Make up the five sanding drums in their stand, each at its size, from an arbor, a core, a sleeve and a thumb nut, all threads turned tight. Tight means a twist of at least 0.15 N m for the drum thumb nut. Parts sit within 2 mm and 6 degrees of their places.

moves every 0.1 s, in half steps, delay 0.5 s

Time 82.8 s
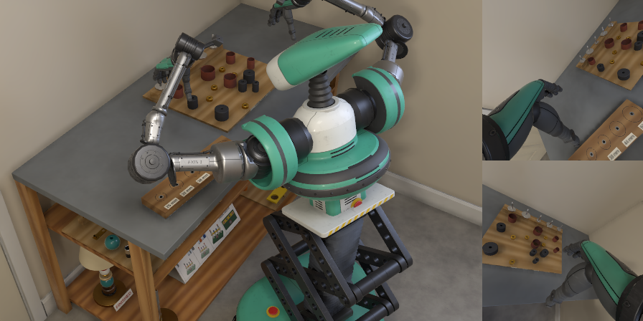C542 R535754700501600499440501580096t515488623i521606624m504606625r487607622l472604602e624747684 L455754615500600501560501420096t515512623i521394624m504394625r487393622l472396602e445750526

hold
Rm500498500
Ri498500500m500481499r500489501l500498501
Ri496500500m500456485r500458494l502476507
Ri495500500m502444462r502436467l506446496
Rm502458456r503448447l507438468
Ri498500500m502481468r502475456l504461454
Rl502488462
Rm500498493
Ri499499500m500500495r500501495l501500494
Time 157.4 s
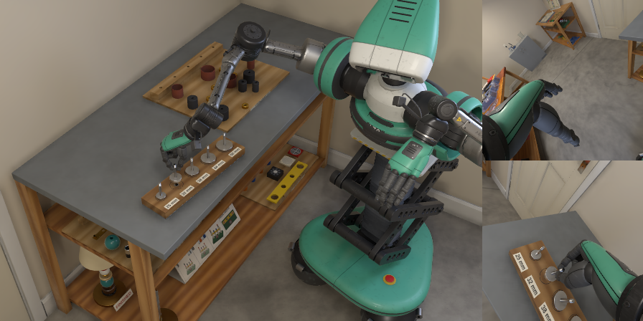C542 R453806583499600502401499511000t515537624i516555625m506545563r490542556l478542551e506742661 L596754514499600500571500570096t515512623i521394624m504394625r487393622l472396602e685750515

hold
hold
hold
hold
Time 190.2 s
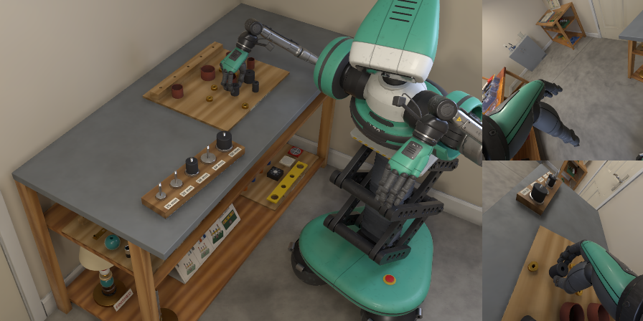C542 R494811697501600502429502430025t516527624i524568625m506567625r490541557l479540552e582804720 L596754514500600500571500570096t515512623i521394624m504394625r487393622l472396602e685750515

hold
hold
R490494473
R477490440
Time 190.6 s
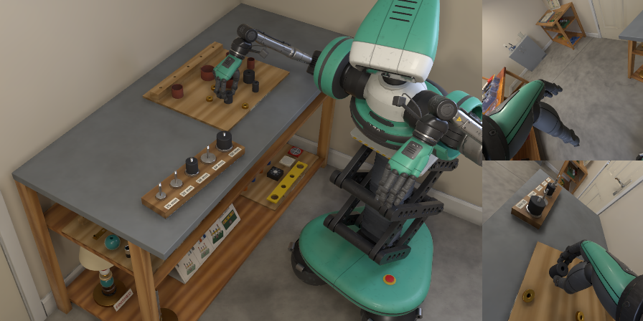C542 R490809683501600502429502430025t516528624i524568625m506567625r490542556l478541551e575802721 L596754514499600500571500570096t515512623i521394624m504394625r487393622l472396602e685750515

R467486411
R464484398
R461482391
R460482390e410452498
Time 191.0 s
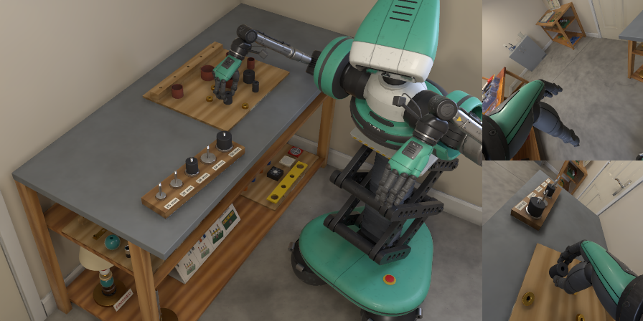C542 R489809683500600501429501430025t516527624i524567625m506567625r490543556l478541551e574802721 L596754514499600500571501570096t515512623i521394624m504394625r487393622l472396602e685750515

R460482390e409442492
R460484390
R460480390
R460482390t499514496
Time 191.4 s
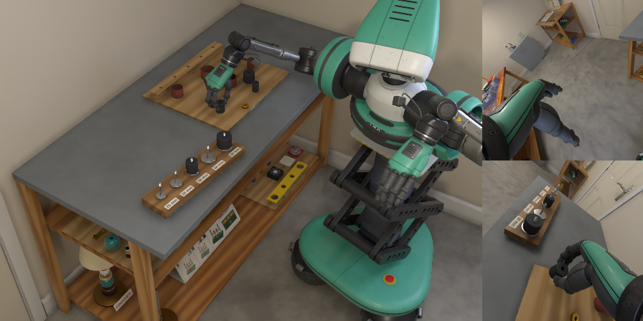C542 R483806664501600502429502430025t516527624i524567625m506567625r490543556l478541551e562799722 L596754514499600500571501570096t515512623i521394624m504394625r487393622l472396602e685750515

R460482390
R460482390
R460480390
R460480390e435392424
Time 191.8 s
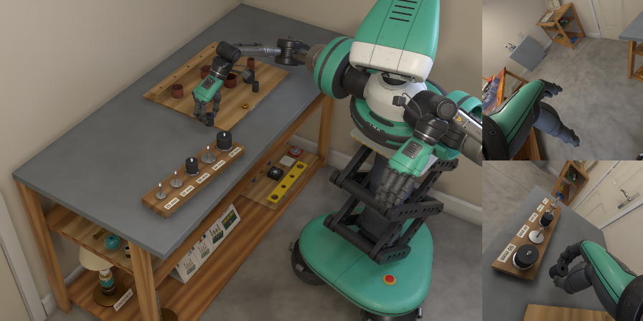C542 R475803641501600502429502429025t516527624i524567625m506567625r490543556l478541551e543787720 L596754514499600500571501570096t515512623i521394624m504394625r487393622l472396602e685749515

R460482390497500500500
R460482390
R459480395
R464486404
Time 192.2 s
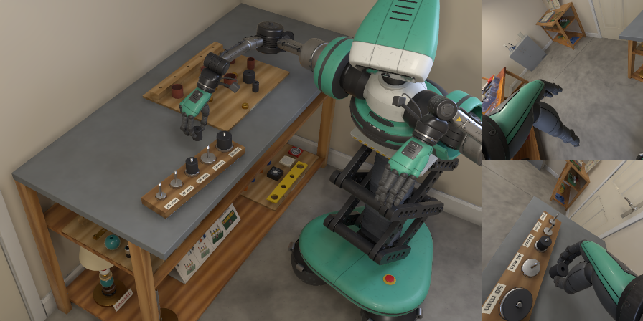C542 R467800619501600502429502429025t515527624i523567625m506567625r490543556l478541551e525768711 L596754514500600500571501570096t515512623i521394624m504394625r487393622l472396602e685750515

R474502428t501514497
R483518455
R492518481
hold
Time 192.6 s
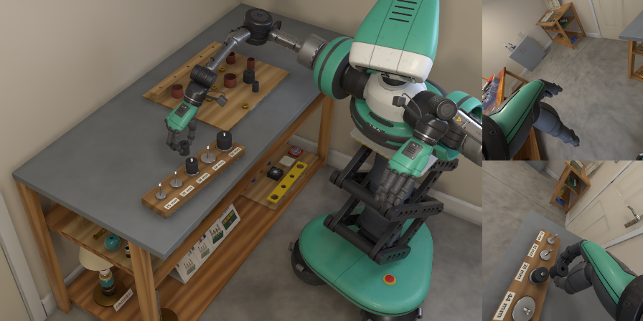C542 R458797597502600502429503429025t515527624i523567625m506567625r490543556l478541551e513747693 L596754514500600500571501570096t515512623i521394624m504394625r487393622l472396602e685750515

hold
hold
hold
hold
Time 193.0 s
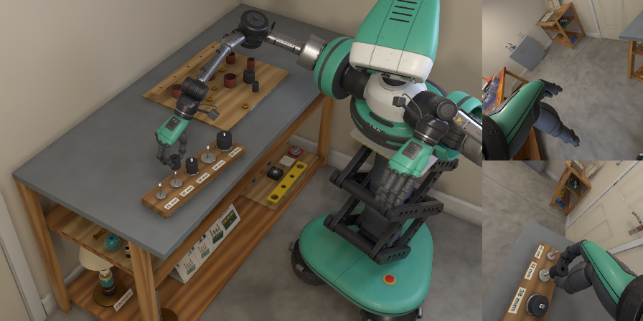C542 R454799583502600502429502429025t515527625i523567625m506567625r490543556l478541551e509740676 L596754514500600500571500570096t515512623i521394624m504394625r487393622l472396602e685750515

hold
R500502500
R500508500499500502500
R500514500
R502520501
R502528501
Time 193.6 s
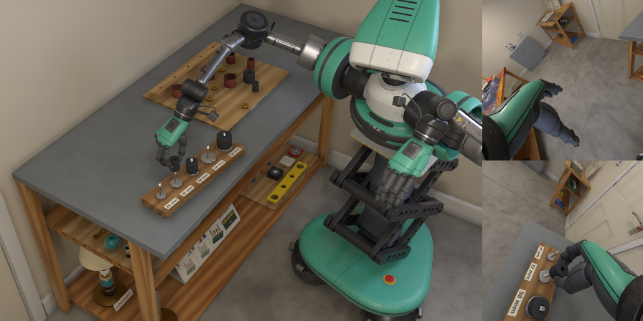C542 R454799583501600501429502429025t515527625i523567625m506567625r490543556l478541551e509741676 L596754514499600500571500570096t515512623i521394624m504394625r487393622l472396602e685750515

R500538500t502514496
R500546500
R501546498
R502536501
